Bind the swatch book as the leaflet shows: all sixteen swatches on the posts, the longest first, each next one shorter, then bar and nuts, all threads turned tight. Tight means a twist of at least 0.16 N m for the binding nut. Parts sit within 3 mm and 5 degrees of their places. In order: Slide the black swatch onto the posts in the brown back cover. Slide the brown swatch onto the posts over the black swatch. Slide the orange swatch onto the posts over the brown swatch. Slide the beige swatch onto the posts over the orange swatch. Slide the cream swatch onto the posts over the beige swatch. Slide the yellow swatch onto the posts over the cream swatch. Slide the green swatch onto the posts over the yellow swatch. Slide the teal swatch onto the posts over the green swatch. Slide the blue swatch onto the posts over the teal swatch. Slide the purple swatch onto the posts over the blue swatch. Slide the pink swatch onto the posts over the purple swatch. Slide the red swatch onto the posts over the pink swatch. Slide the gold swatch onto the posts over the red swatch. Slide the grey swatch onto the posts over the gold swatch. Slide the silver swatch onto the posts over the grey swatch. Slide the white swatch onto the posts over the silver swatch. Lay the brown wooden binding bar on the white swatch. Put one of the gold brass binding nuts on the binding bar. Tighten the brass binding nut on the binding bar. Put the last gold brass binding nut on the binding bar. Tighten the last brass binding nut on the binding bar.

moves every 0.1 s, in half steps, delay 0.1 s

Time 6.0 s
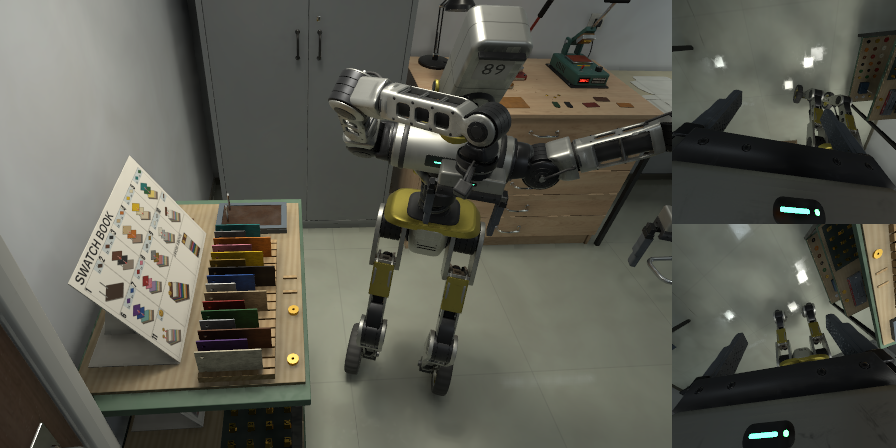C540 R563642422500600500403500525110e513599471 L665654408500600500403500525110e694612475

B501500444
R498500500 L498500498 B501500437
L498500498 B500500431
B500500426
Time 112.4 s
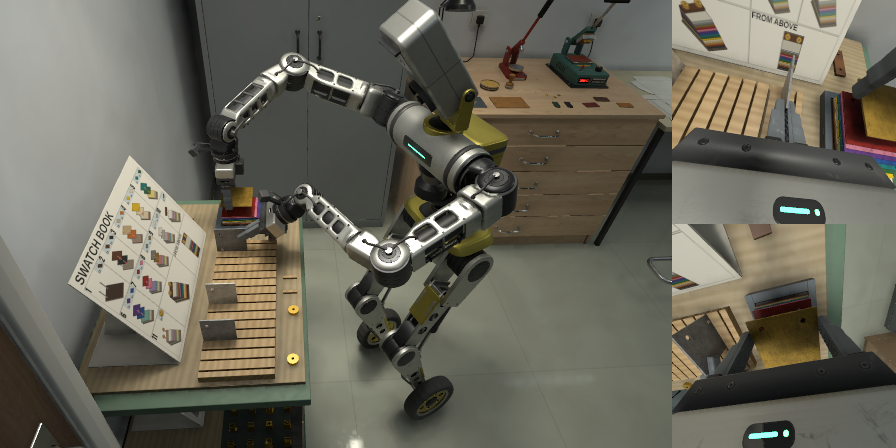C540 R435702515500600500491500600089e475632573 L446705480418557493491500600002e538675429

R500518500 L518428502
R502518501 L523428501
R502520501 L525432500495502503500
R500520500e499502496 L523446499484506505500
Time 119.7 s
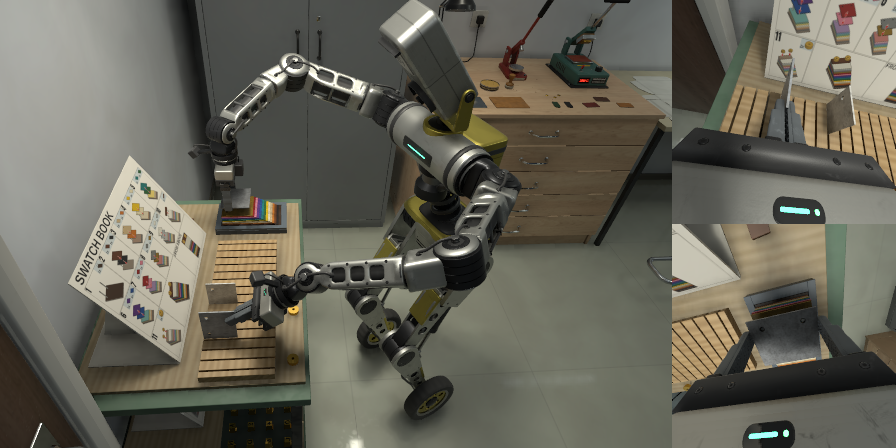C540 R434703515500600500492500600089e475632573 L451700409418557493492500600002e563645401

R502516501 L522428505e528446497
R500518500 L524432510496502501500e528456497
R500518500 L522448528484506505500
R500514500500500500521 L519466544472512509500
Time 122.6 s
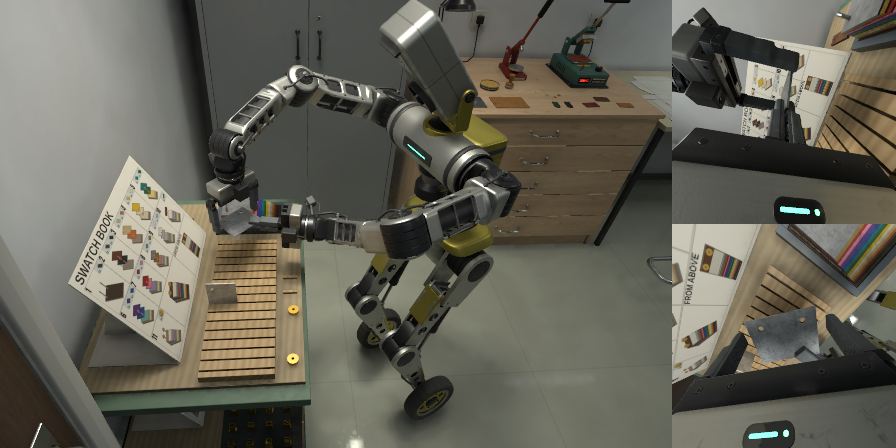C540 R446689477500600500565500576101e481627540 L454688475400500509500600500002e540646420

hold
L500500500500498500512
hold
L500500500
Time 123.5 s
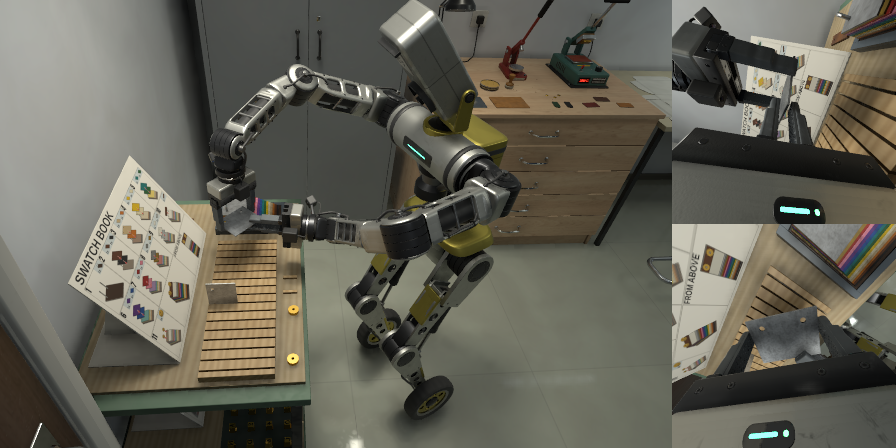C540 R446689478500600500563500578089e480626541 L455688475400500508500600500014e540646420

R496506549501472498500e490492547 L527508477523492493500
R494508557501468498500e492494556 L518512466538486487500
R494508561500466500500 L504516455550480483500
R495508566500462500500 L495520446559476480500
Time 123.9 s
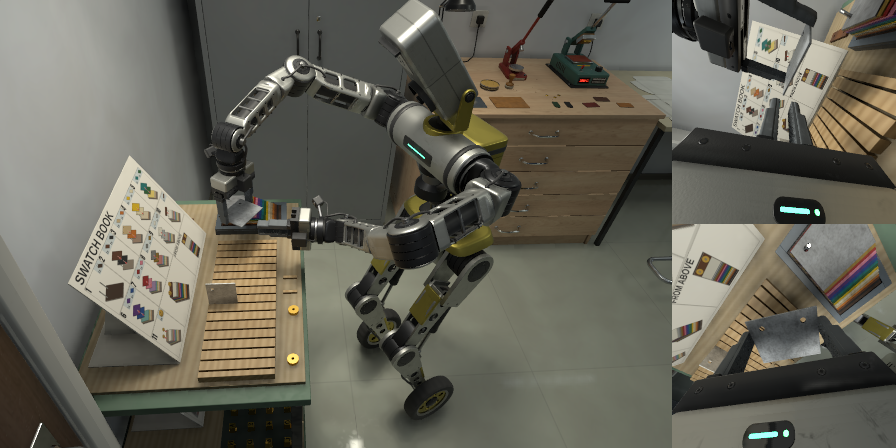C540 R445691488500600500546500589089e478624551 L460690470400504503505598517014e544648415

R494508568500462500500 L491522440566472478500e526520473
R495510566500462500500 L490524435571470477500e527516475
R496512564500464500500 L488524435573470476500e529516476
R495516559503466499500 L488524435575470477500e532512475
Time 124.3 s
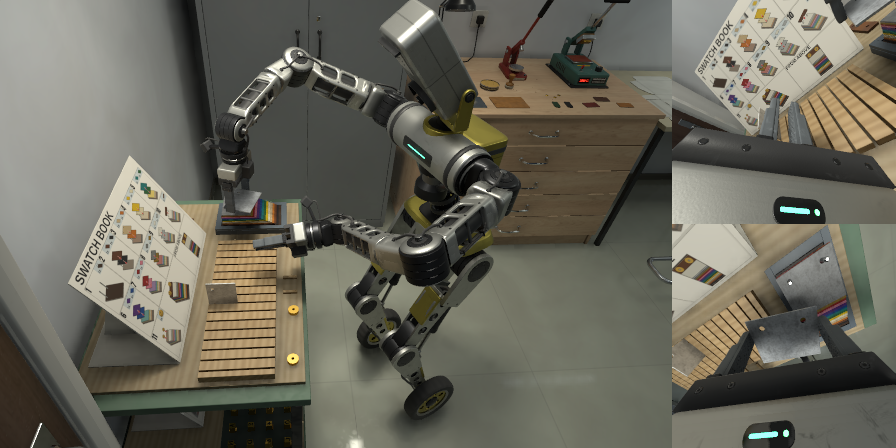C540 R443693503500600499519501598089e477624565 L459695457403522489511577562014e550653409

R495518553503470499500 L490524435573472478500e531504477
R496522543500476500500 L489522439568474479500
R497520533500482500500 L489518446561476480500
R498518518500490500500 L486520453553478482500
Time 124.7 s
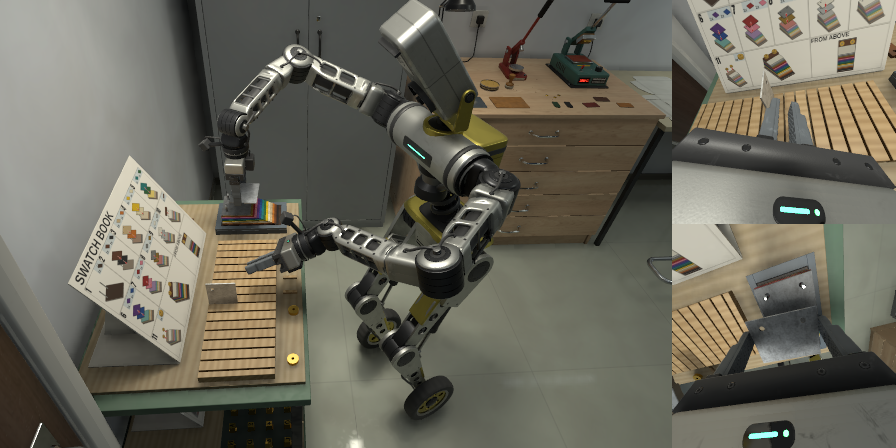C540 R442696514500600500496500600089e477627576 L456700443411545487503532595014e557654404

R500516506 L481522462540482486500
R500510500 L479522476524490491500
R500506500 L479520489512496496500
L478518497
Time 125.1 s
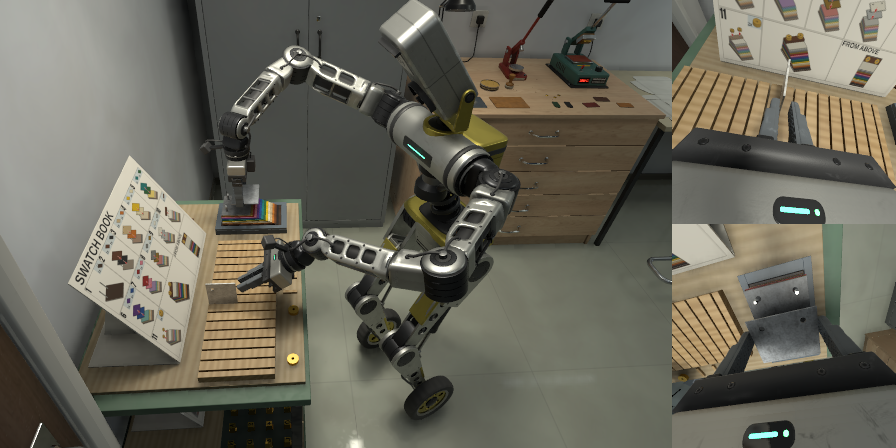C540 R442700516500600500492500600089e477628578 L453704435418557492492502600014e558655404

R501500498 L477516499
L482512498
L485510499
L492506499
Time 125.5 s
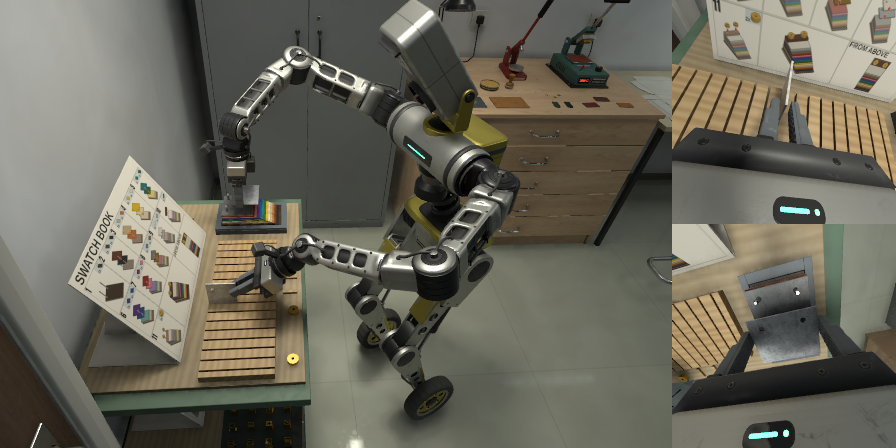C540 R442700516500600500492500600089e477628577 L448708435418557493491500600014e555657406

hold
L500500500
hold
R497500501 L500500500500500500486
R489500501
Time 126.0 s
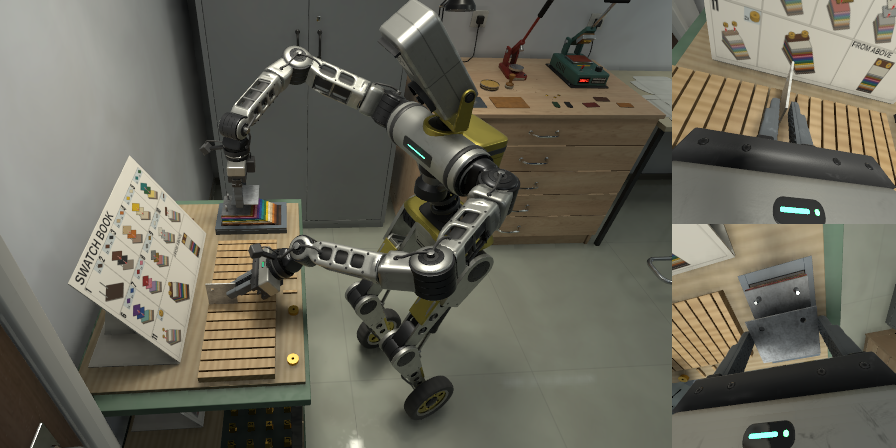C540 R442700516500600500492500600089e477628577 L447708435418557493491500600014e554658407

R480500497
R472502497
R469506498
R475508498 L500494500
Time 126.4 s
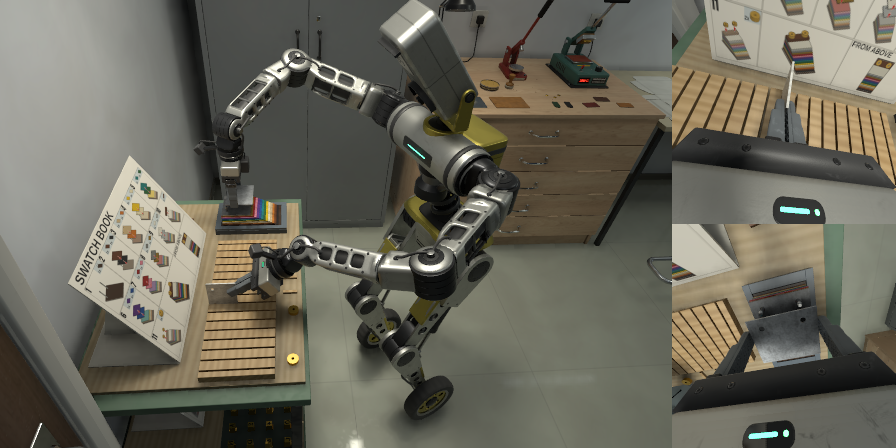C540 R437700516500600500492500600089e476630575 L447708434418557493491500600002e554658407

R486510497 L500486500e503484497
R494512500e498502493 L502468501e503474499
R497512501 L504450501e506466494
R500514500e500498500 L512434502e511458491
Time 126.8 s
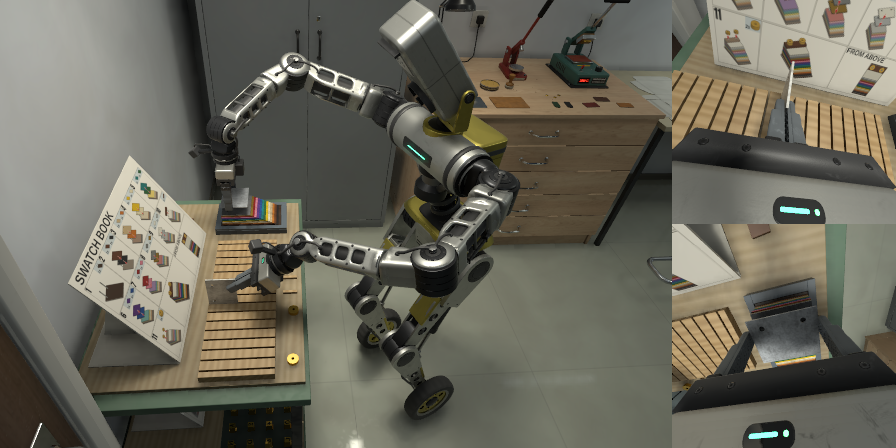C540 R435703516500600500492500600089e475631573 L447703435418557493491500600002e554655406

R502520501e496508499 L518428502e518456489
R500520500 L523428501497500501500e521460488
R500518500500500500521 L523432506495502503500e523462489
R500510500 L523446518484508505500
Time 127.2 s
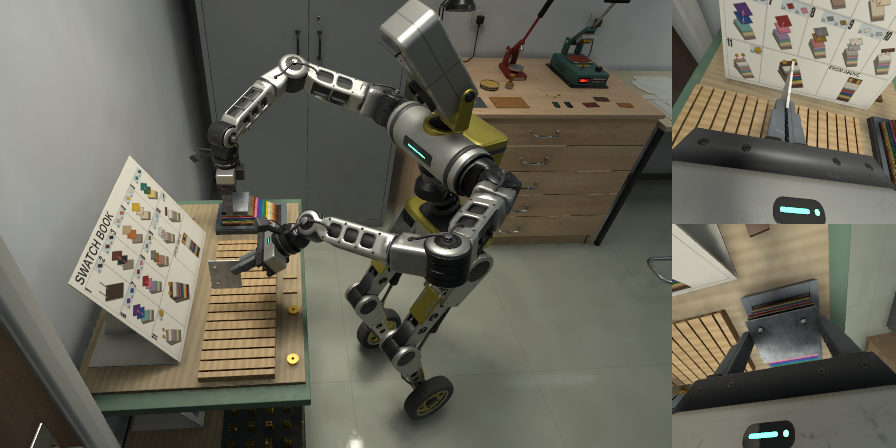C540 R435707516500600500492500600090e475632573 L451688435418557492491501600002e557646404

L521464530472512508500
L514486540460516512500
R500496500 L505500548453518516500
R500474500 L501510555446522518500
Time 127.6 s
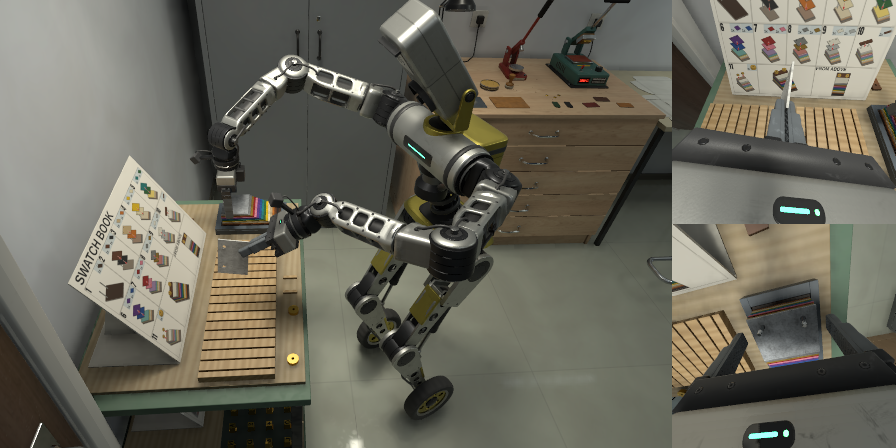C540 R435707516500600500492500600110e475633573 L455682442413549488500524597002e559642404

R501446498500502500500 L500512557441524520500e467508523
R503422484500510500500 L499512559436526521500e463506528
R508414469500518500500 L496510562436526521500e463506530
R514420452500526500500 L496512562436526521500e461508533
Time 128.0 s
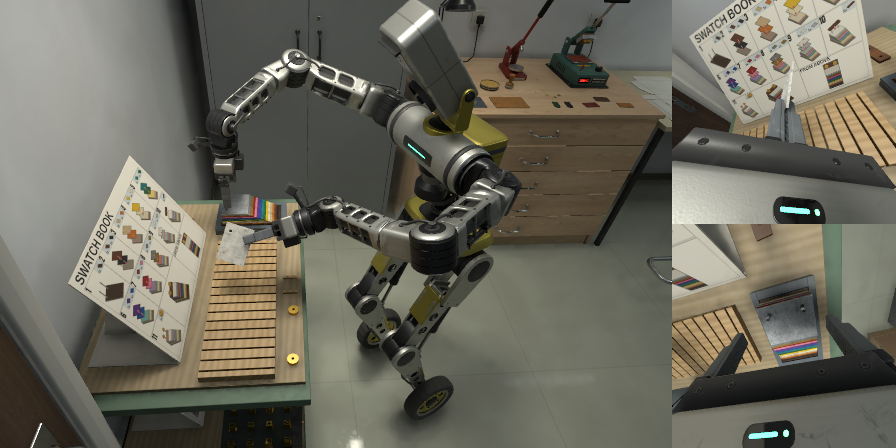C540 R435695513500600499497501600110e476629572 L455684455405529487510565575002e552644409

R518434441501534498500 L497512558435526523500e463508536
R519462430501540498500 L497512554438526521500
R521488425500544500500 L496510551441524518500
R522500423500544500500 L496508545448520516500
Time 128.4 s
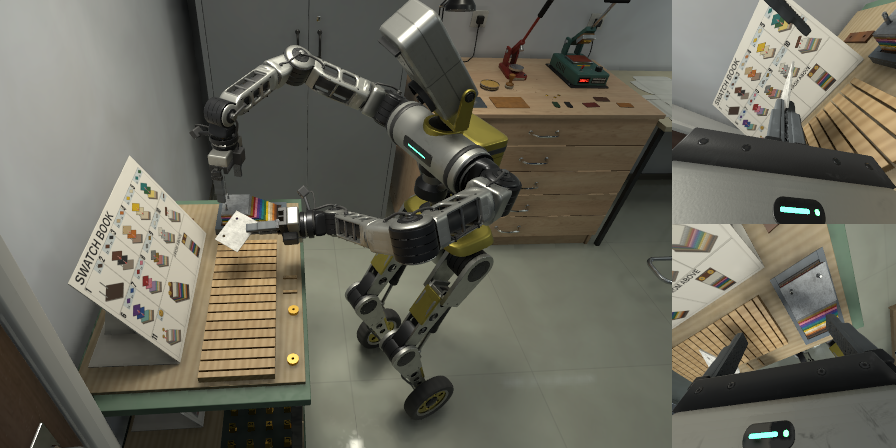C540 R439683500500600500523500597110e478623562 L454687467401510497508593535002e544645416

R521502425500544500500 L497506539455518515500
R520504429500542500500 L498506531465514509500e490512511
R518508434500538500500 L497504520475510506500e497514501
R513516448500530500500 L499504510488506504500e497508503
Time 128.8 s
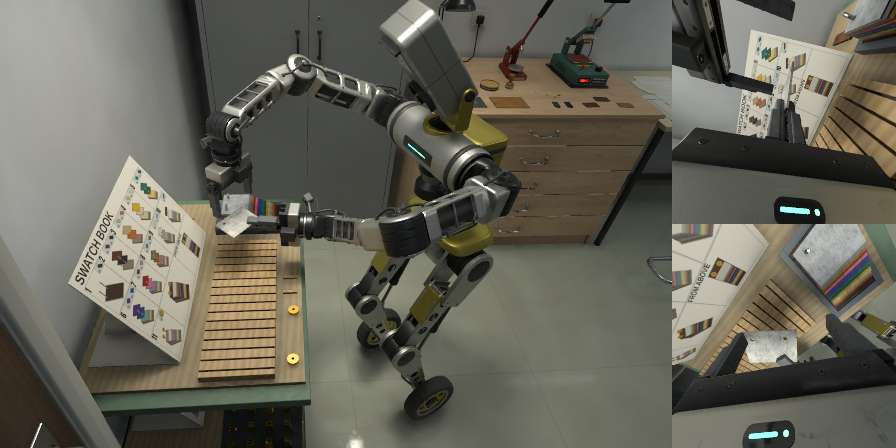C540 R444684484500600500553500585110e480623548 L453688475400501507501600504002e540646421

R511524460499522502500 Le500500500
R505524479499512502500 L500500500500500500500
R502520494500504500500
R498510499
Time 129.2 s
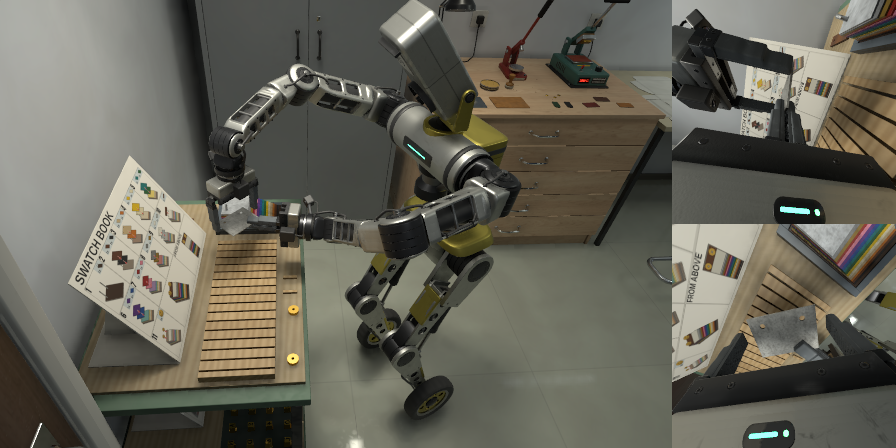C540 R446688477500600500565500576110e481626539 L453689476400500509500600500002e539647421

hold
R500500500
hold
R500500500500500500465
R500500500
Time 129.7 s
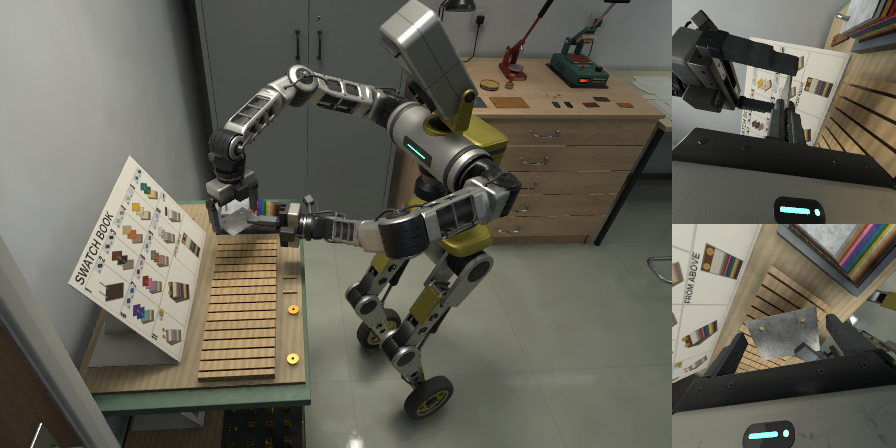C540 R446689477500600500564500576110e481627539 L453689476400500509500600500002e539647421

hold
hold
L500500500500500500512
hold
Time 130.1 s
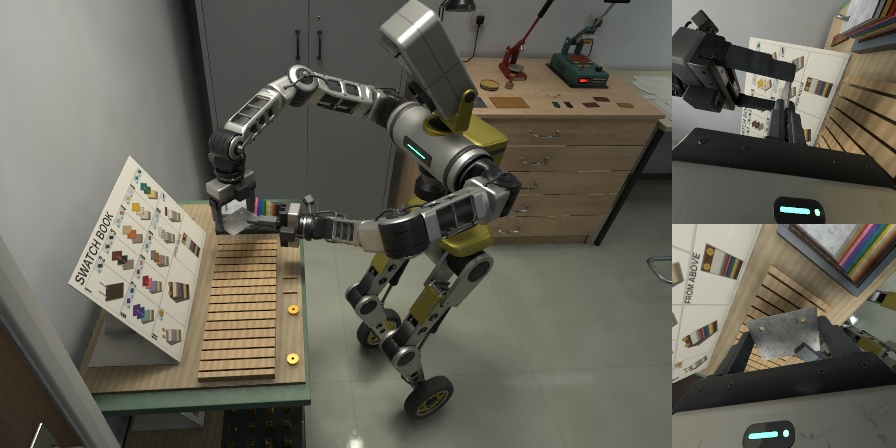C540 R446689477500600500564500576089e481627539 L453689476400500509500600500002e539647421

hold
hold
R499500502 L502500501
R497502514500492500500 L511500499
R497502527500484500500 L523500495
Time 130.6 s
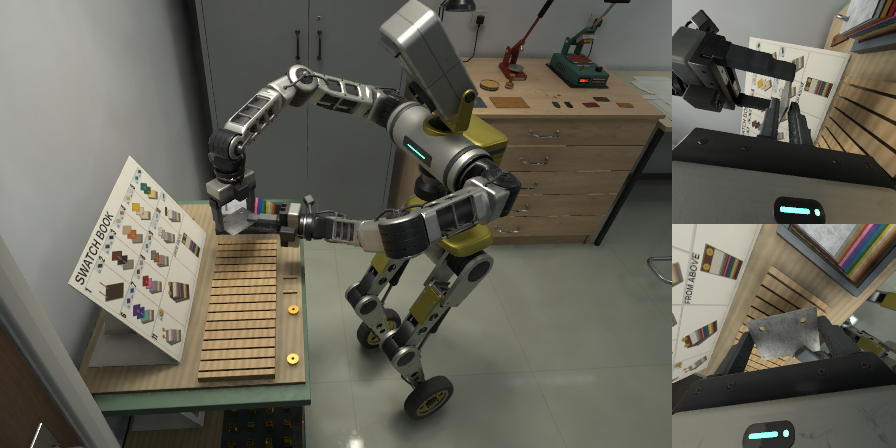C540 R446689477500600500564500577089e481627540 L454689476400500509500600500014e539647421

R497504539500478500500e493486540 L541498484506492496500
R496506549500472500500e492486548 L555498468514484490500
R496508558500468500500 L563498449524476485500
R496508562500464500500 L566498434530468480500e541492459
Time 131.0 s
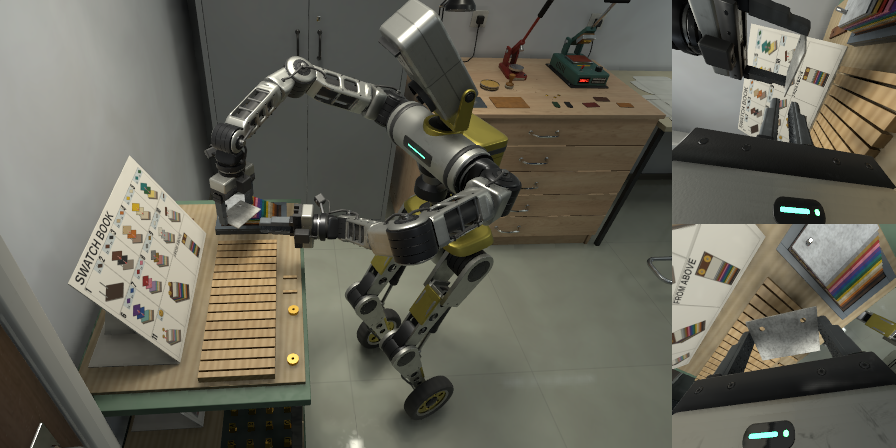C540 R445691487500600500549500587089e479624548 L463688471400505501505600508014e543646417

R496508564500462500500 L568496422537460477500e546486458
R494508568500462500500 L573496413543454472500e555486455
R494510568501462498500 L579496402546450469500e573482446
R496512564501464498500 L586496394549448466500e590480446
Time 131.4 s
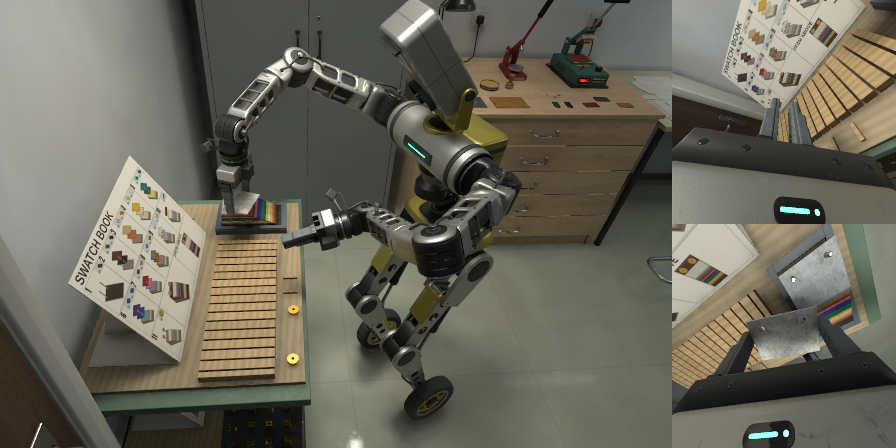C540 R443692501500600499522501598089e477623562 L479688453407527476516591539014e554644407

R496514558502468501500 L590496389552444465500e601478449
R495518553502470501500 L593496386554440463500e612480455
R496522543500476500500 L596498384555440461500e622486463
R497522533500482500500 L596496384555440461500e623494472
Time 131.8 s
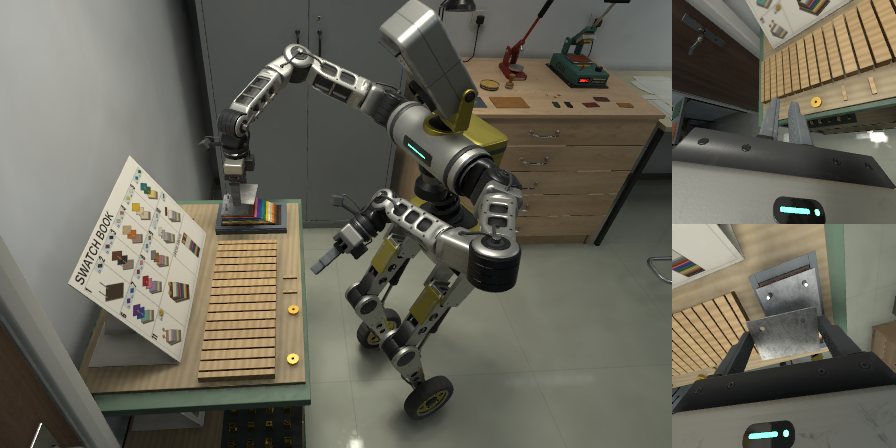C540 R442696513500600500498500600089e477625573 L499687429432561459512564576014e575639396

R498518518500490500500 L594494388554442463500e611502484
R500514506 L591496393554444465500e596510492
R500510500 L587496398551446468500e574510499
R501506498e497510501 L580496405546450469500
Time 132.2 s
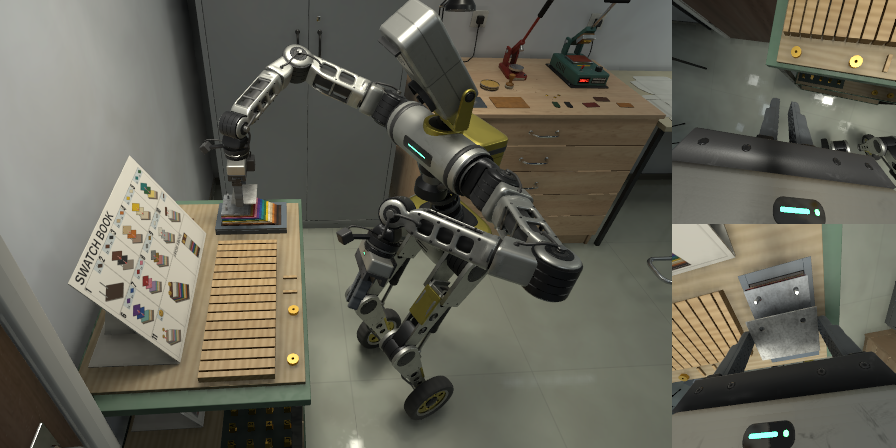C540 R442700516500600500492500600089e477627577 L519686406469590469488529595014e599640392

Re497508501 L571496414541456472500
L564496422538460475500
L553496436530466479500
L542498451522474484500
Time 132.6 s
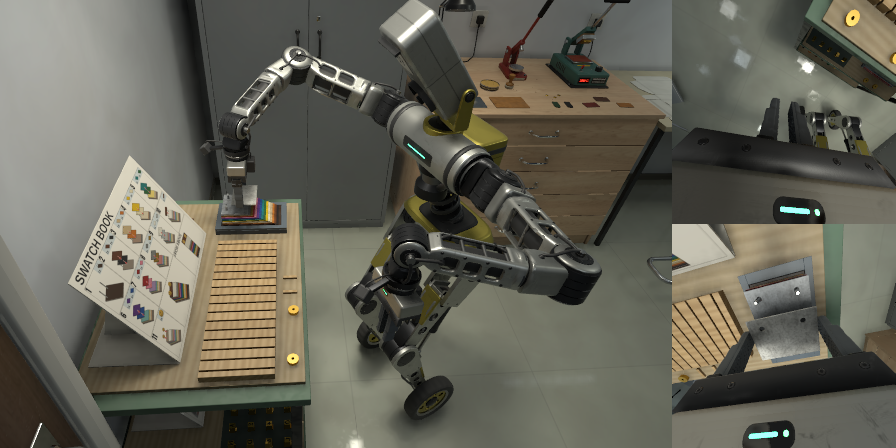C540 R442700516500600500492500600089e477629578 L534685388494600492461505592014e608642393

L522500473511486491500
L508500490
L501500498501500498500
hold
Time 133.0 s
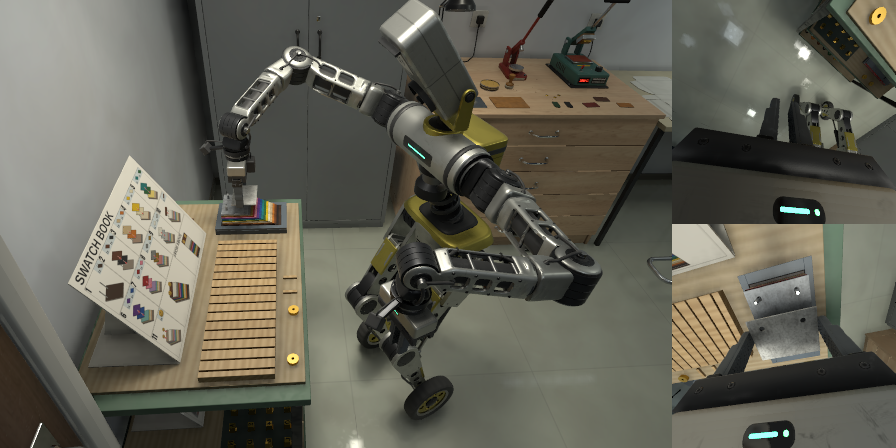C540 R442700516500600500492500600089e477629578 L538685383500600500453500588014e609642393

hold
R489500501
R477500499
R470502496
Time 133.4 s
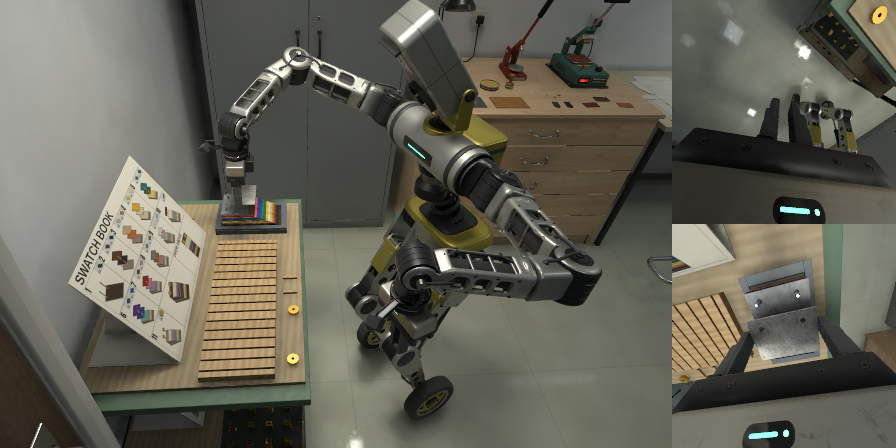C540 R441700516500600500492500600089e477629577 L538685383500600500453500588014e608642393

R468504496
R475506498
R485510499
R492510499
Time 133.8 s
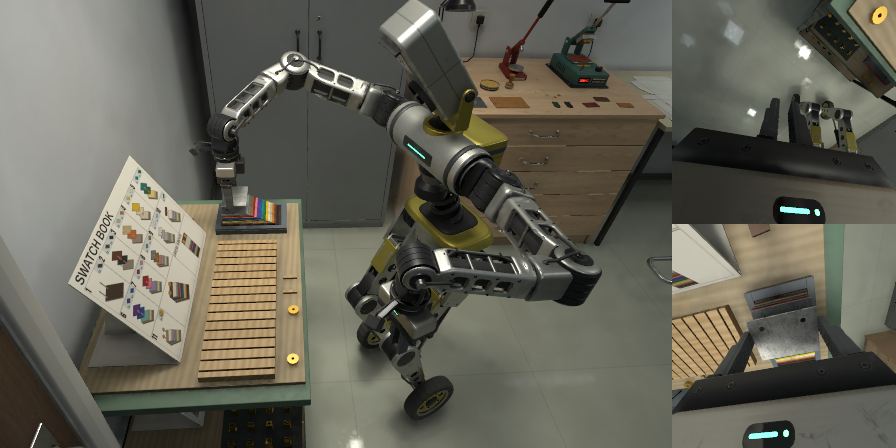C540 R435701516500600500492500600089e475631574 L538685383500600500453500588014e608642393

R498512499
R500514500
R500518500
R500518500
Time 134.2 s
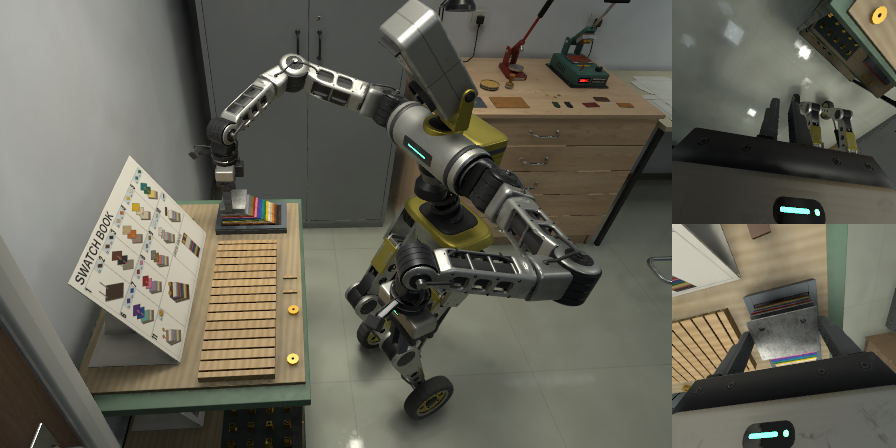C540 R434704516500600500492500600089e475632573 L538685383500600500453500588014e608642393

R500516500500500500521
hold
hold
R500500500
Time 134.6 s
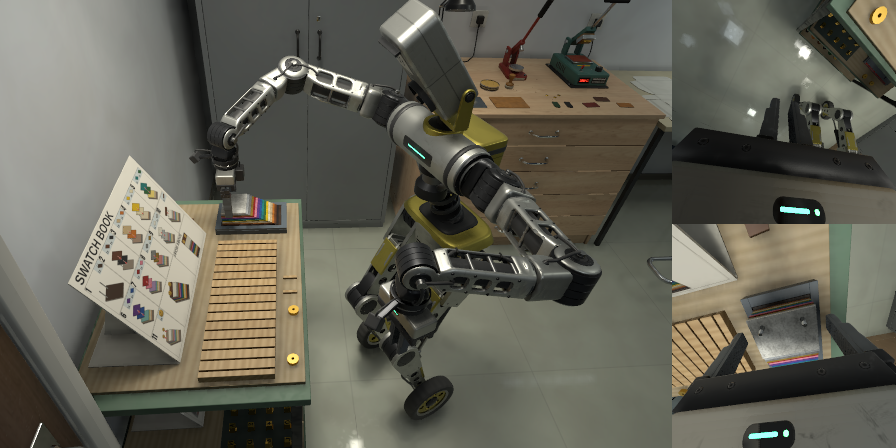C540 R434707516500600500492500600110e475634573 L538685383500600500453500588014e608642393

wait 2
R500486500
R499470504498502499500
R491458520494518500500
R484454541489536501500
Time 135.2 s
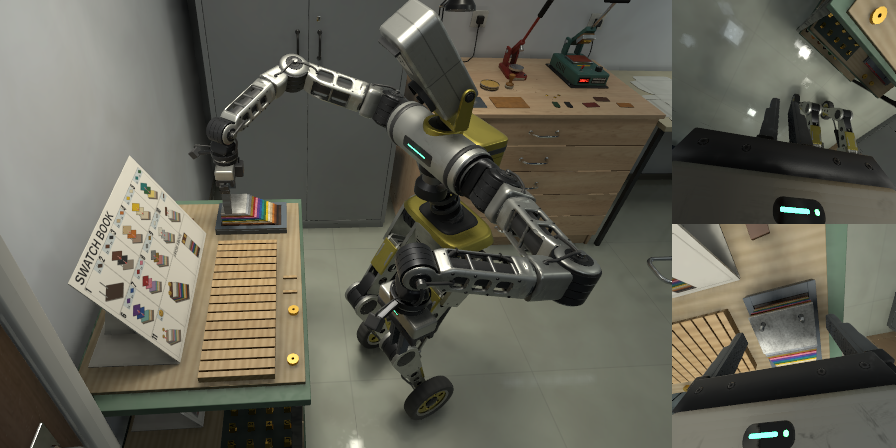C540 R434703516500600499494501600110e475633574 L538685383500600500453500588014e608642393

R476458559483552501500
R470466572478564497500
R464484583473574493500
R461500592470580488500
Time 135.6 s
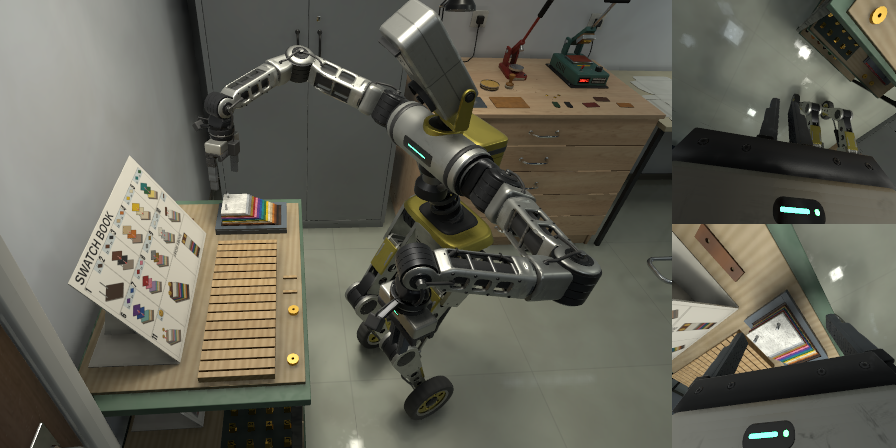C540 R428694530498599485535515592110e479631587 L538685383500600500453500588014e608642393

R459508598470582484500
R458510600469584479500
R459512598468582475500
R462512595467578472500
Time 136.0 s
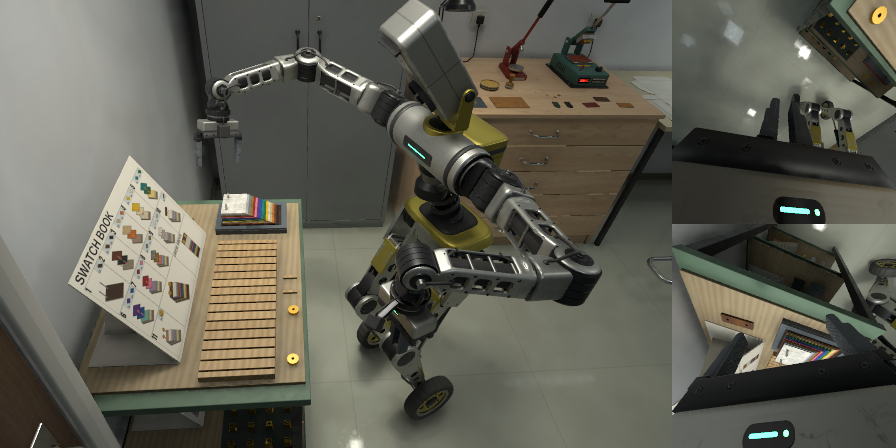C540 R419696551495593464584523549110e485638603 L538685383500600500453500588014e608642393

R465512587470570471500
R468510578473560472500
R473508563477548475500
R478506547481536481500
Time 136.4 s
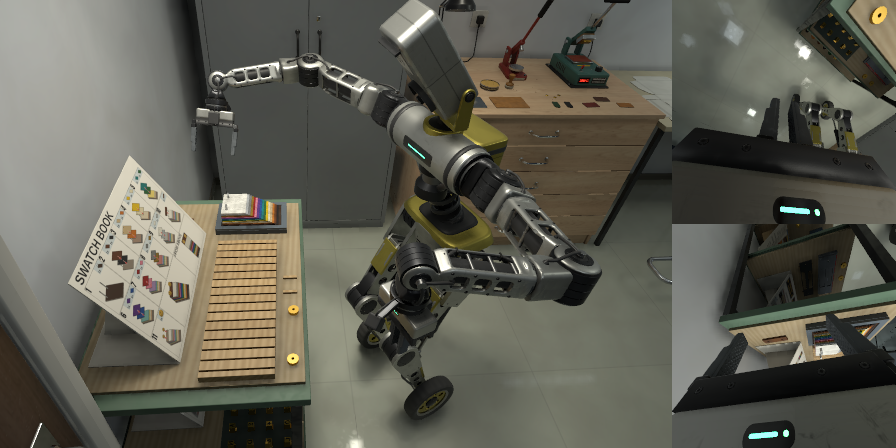C540 R412698569492585447600508498110e487644609 L538685383500600500453500588014e608642393

R487502525491520489500
hold
R500500500 L500500500
hold
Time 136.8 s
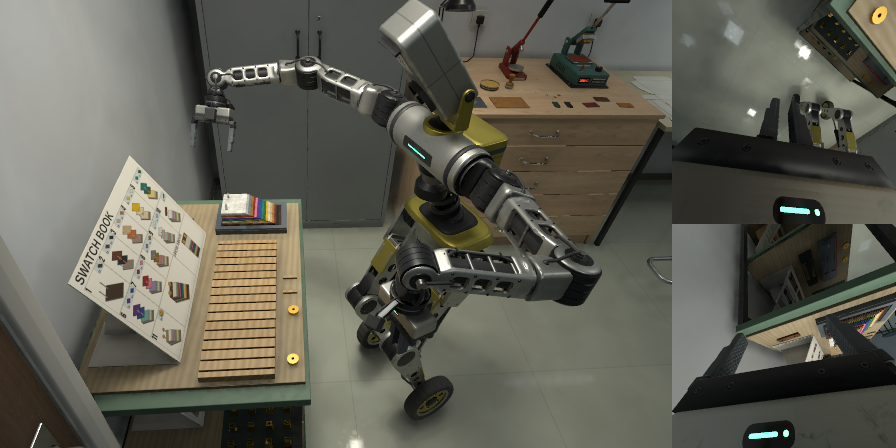C540 R410699574492582443599500485110e486646608 L538685383500600500453500588014e608642393

B500500501
B502500510
B506500526
R499500496 B511500544
R498500493 L501502496500498500500 B514501557
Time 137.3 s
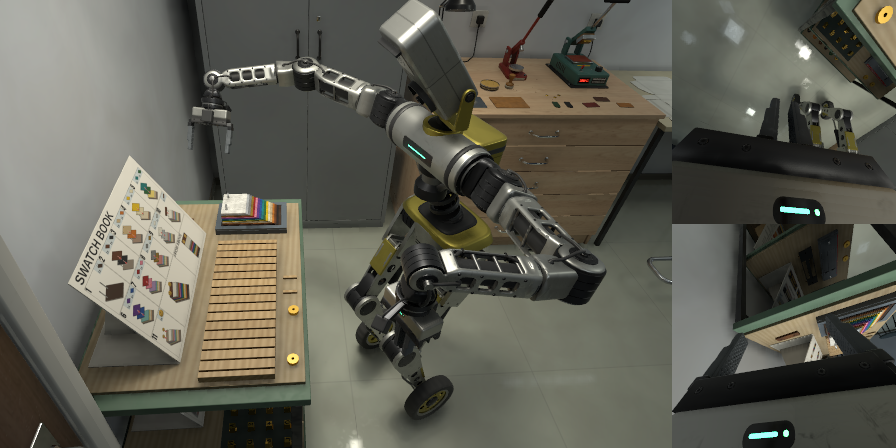C540 R407699568493582443599500488110e482646604 L542685382500600500450500587014e612642393

B515501563
L503500499 B514501562
B513501555
B510500543
